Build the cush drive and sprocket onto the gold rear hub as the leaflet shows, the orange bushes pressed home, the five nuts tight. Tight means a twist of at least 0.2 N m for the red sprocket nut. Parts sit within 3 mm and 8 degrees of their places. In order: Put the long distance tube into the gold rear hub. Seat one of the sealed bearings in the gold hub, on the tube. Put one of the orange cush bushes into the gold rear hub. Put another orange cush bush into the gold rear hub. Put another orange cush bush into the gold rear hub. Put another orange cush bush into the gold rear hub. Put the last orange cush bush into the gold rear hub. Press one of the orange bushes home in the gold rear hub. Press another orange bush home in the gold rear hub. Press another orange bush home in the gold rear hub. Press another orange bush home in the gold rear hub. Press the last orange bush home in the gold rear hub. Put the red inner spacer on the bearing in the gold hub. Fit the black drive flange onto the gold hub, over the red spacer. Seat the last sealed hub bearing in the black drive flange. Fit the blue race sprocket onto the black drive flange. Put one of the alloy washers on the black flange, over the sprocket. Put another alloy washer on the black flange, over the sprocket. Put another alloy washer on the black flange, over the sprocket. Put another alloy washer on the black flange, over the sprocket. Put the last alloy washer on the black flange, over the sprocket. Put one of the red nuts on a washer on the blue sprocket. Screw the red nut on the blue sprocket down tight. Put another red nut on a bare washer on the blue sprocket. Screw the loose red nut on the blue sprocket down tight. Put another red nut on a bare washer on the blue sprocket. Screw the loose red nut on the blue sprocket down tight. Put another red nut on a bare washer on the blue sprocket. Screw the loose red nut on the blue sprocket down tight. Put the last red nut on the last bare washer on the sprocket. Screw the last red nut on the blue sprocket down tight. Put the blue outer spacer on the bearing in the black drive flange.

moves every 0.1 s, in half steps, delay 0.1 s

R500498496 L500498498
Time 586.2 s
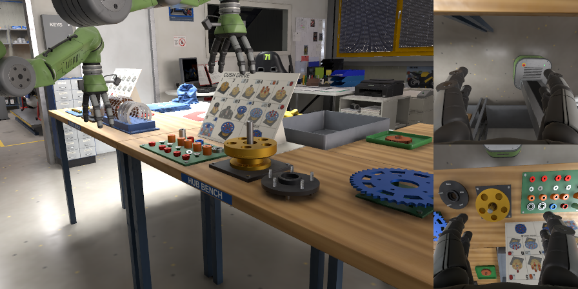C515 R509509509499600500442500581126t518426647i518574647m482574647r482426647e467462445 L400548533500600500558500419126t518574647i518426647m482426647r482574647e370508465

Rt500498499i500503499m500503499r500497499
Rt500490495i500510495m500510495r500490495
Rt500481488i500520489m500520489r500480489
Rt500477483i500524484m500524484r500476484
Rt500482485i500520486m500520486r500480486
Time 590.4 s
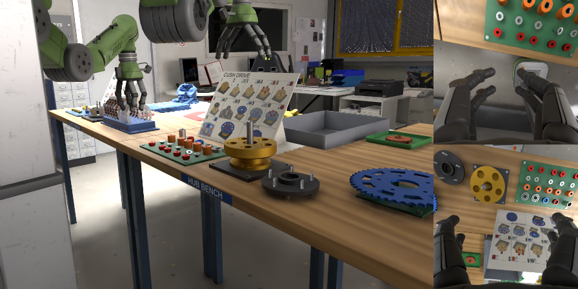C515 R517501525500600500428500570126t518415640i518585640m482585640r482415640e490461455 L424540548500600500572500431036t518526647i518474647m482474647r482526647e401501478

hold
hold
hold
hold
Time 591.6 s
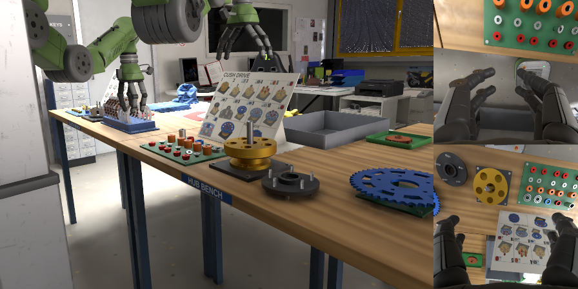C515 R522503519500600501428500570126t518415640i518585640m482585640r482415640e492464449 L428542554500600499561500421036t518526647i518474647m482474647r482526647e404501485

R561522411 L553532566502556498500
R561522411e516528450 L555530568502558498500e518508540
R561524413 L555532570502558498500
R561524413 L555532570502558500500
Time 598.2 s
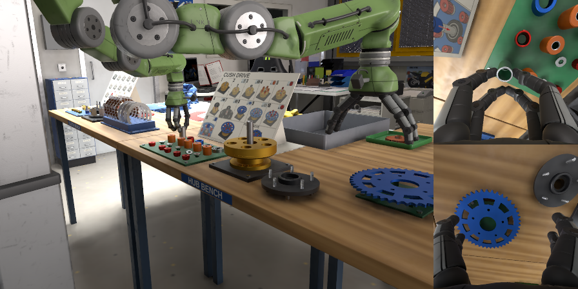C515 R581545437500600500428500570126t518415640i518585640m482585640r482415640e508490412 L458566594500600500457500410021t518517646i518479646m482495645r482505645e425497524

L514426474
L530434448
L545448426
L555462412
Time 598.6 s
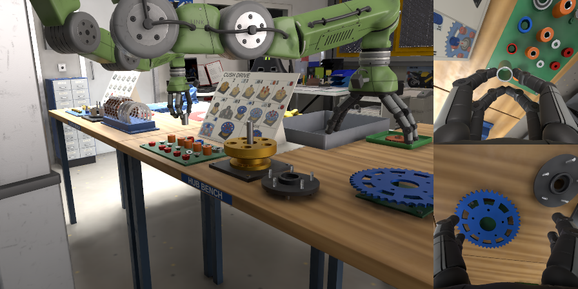C515 R581544437500600500428500570126t518415640i518585640m482585640r482415640e508490412 L464552584500600500457501410021t518517646i518479646m482495645r482505645e426497516

L557470409
L557474407e518508450
L557476409e518508458
L557476409
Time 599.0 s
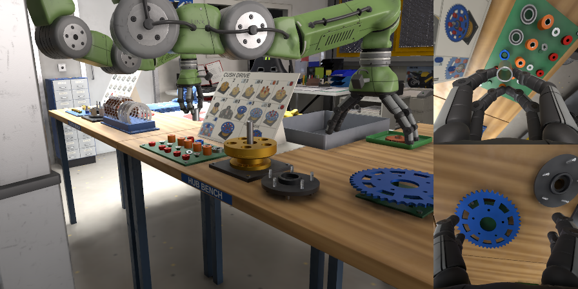C515 R581545437500600500428500570126t518415640i518585640m482585640r482415640e508490412 L477546564500600501457501410021t518517646i518479646m482495645r482505645e429499505

L557474409
L555474410
L555474408
L557474409
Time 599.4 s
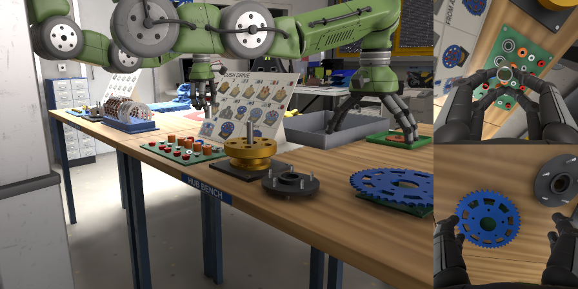C515 R581545437500600500428500570126t518415640i518585640m482585640r482415640e508489412 L489541545500600500457500410021t518517646i518479646m482495645r482505645e432497496

L557474409
L555474412
L555474412
L555476412e528484472
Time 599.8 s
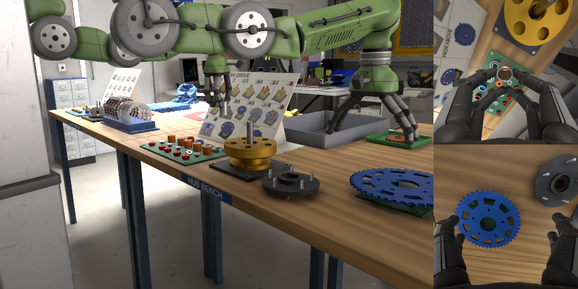C515 R581545437500600500428500570126t518415640i518585640m482585640r482415640e508489412 L502535526500600500457500410021t518517646i518479646m482495645r482505645e437492488

L551480416e530490474
L545488426
L539496434
L532502446
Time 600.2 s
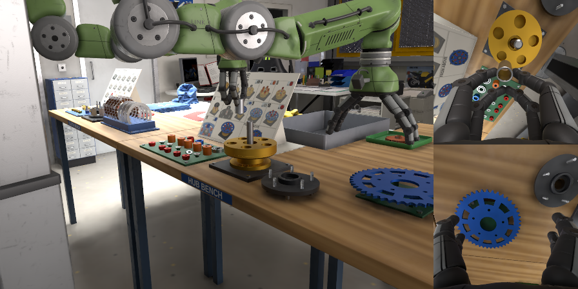C515 R582545437500600500428500570126t518415640i518585640m482585640r482415640e508490412 L512533509500600500457500410021t518517646i518479646m482495645r482505645e442490483

L524504458
L516504470
L510502482
L504500490500500498500
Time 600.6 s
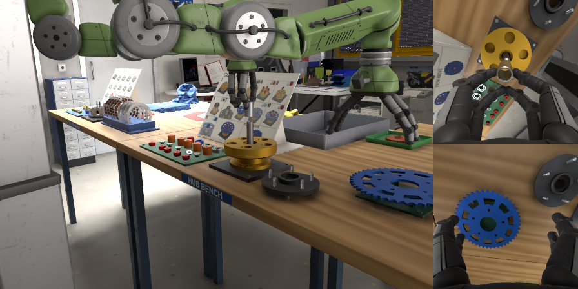C515 R582545437500600500428500570126t518415640i518585640m482585640r482415640e508490412 L517534502500600500457500410021t518517646i518479646m482495645r482505645e445489480

hold
hold
hold
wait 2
L496500502
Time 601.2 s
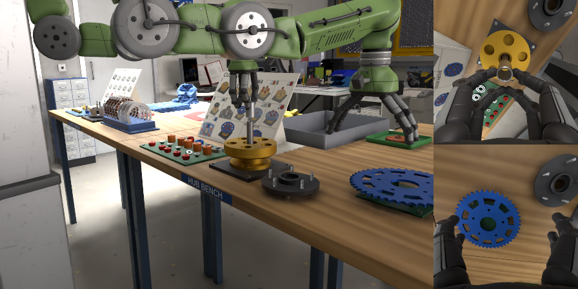C515 R581545437500600500428500570126t518415640i518585640m482585640r482415640e508490412 L517534501500600500457500410021t518517646i518479646m482495645r482505645e445489480

L494500502
L494498502
hold
hold
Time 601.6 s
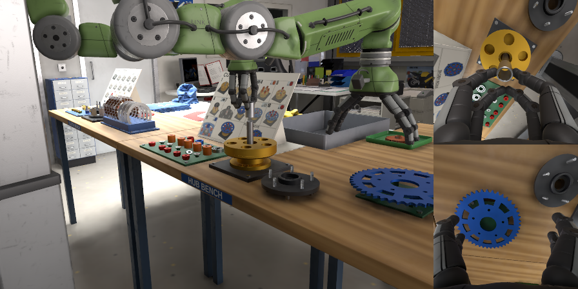C515 R581545437500600500428500570126t518415640i518585640m482585640r482415640e508490412 L517534502500600500457500410021t518517646i518479646m482495645r482505645e444490480

L496508500
L496522500
L496536500
L498546500
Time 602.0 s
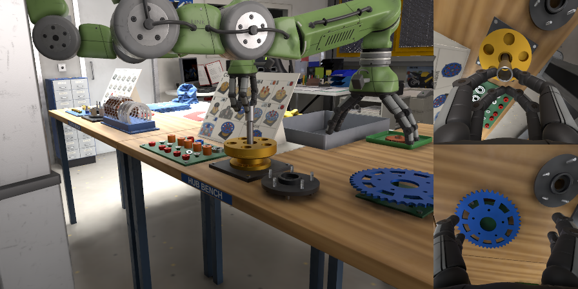C515 R581545437500600500428500570126t518415640i518585640m482585640r482415640e508490412 L517539502500600500457500410021t518517646i518479646m482495645r482505645e444492480

L498556498
L496562500
L496562500
L496556500
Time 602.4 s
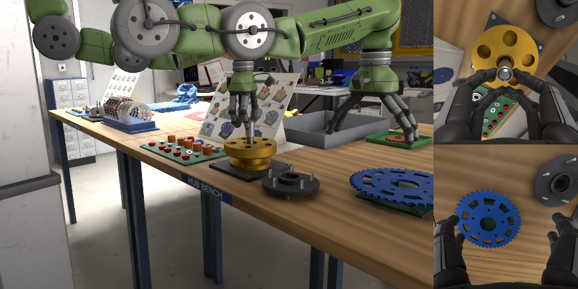C515 R582545437500600500428500570126t518415640i518585640m482585640r482415640e508490412 L517552502500600500457500410021t518517646i518479646m482495645r482505645e443498480

L496542500
Re502498502 L496526500t500492497i500514495m500511495r500489495e500518500
L496512500t500497500i500505499m500504499r500496499
Lt500501500i500499500m500499500r500501500
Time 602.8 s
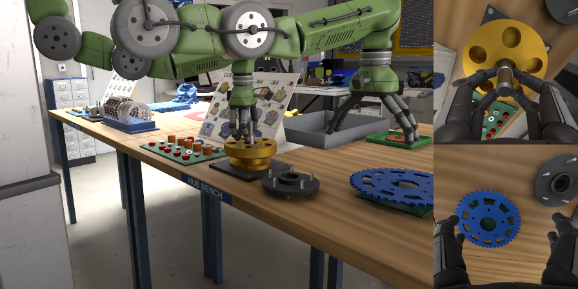C515 R582545437500600500428500570126t518415640i518585640m482585640r482415640e508489412 L517559502500600500457500410022t518517647i518479646m482494646r482506646e442502480

Lt500501500m500499500r500501500
Lt500501499i500498500m500498499r500502499
Lt500502500i500498500m500498500r500502500
L498498500t500506500i500494500m500493500r500507500
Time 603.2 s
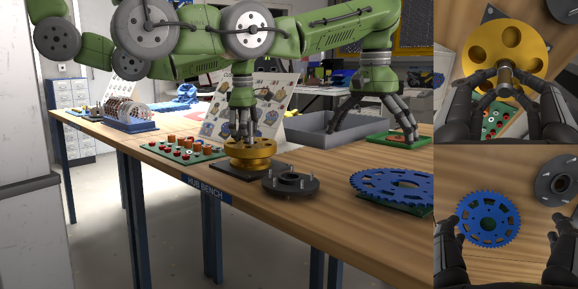C515 R581545437500600500428500570126t518415640i518585640m482585640r482415640e508489412 L517559502500600500457500410027t518519647i518477646m482492645r482508645e442502480

Lt500509500i500491500m500483501r500517501
Lt500506500i500494500
Lt500502500i500498500m500488501r500512501
Li500502500
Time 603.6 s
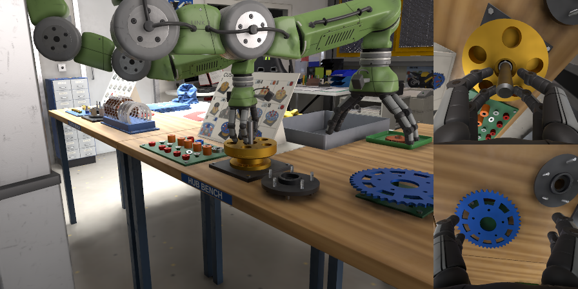C515 R582545437500600500428500570126t518415640i518585640m482585640r482415640e508489412 L517559502500600500457500410041t518527647i518470646m482477646r482523646e442502480

Li500503500
Li500504500
Lm500499500r500501500
hold
L498494500i500500501m500499500r500501500
